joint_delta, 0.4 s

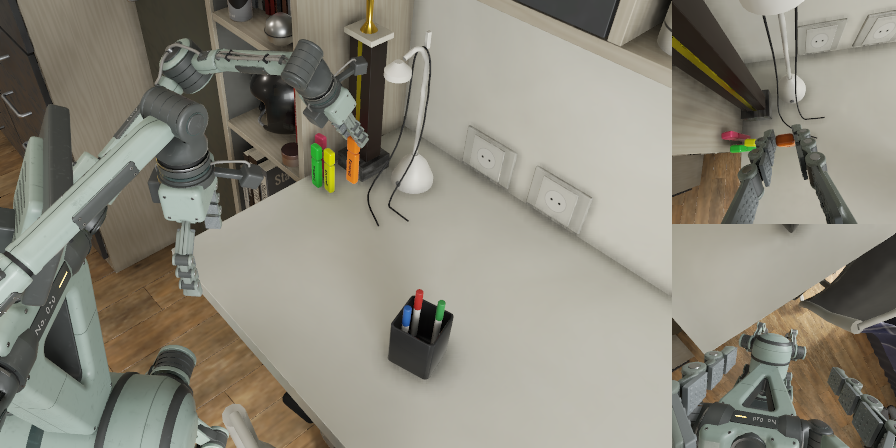R joints 155 17 -112 80 -30 104 -122, 407 -28 1118, 0 0 -100, 0 -100 0, 116. L joints 134 48 -104 86 84 -108 80, 594 377 1045, 32 42 -85, 78 -62 -1, 24. Torso joints 199. Camera 638 -619 1786, -5 71 -70, 100 8 0

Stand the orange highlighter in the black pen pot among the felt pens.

R500502500504500497501500 L522410514448562550399492 T502
